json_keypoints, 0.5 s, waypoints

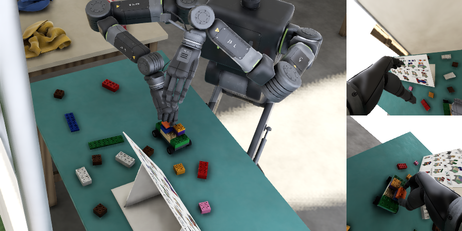R 343 -133 98, -2 2 -100, 52 86 1, 15, tips 14 26 124, 15 67 125, 6 45 62, -11 43 56, -22 41 51. L 500 -60 397, 0 0 -100, -100 0 0, 96, tips 15 12 123, 21 -106 124, 4 -106 125, -13 -107 122, -28 -104 102. Base. Camera 1529 339 1341, -68 -26 -69, -43 90 8
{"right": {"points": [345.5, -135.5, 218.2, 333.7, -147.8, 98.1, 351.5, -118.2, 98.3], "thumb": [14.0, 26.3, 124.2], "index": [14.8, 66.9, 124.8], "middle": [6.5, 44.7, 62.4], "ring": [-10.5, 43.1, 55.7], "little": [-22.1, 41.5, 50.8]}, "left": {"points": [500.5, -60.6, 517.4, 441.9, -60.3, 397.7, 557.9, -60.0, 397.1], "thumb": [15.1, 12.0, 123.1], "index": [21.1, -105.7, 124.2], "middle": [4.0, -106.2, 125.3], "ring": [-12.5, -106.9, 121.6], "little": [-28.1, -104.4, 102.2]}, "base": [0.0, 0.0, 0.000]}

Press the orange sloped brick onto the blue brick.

{"right": {"points": [347.5, -136.1, 213.7, 337.5, -142.1, 93.8, 348.5, -124.0, 93.9], "thumb": [17.0, 47.3, 118.0], "index": [18.0, 47.1, 119.0], "middle": [6.5, 44.8, 62.4], "ring": [-10.7, 43.5, 55.5], "little": [-21.7, 41.5, 50.8]}, "left": {"points": [500.6, -60.6, 517.1, 442.4, -60.6, 397.2, 558.4, -60.4, 397.0]}, "base": [0.4, -0.3, 0.000]}
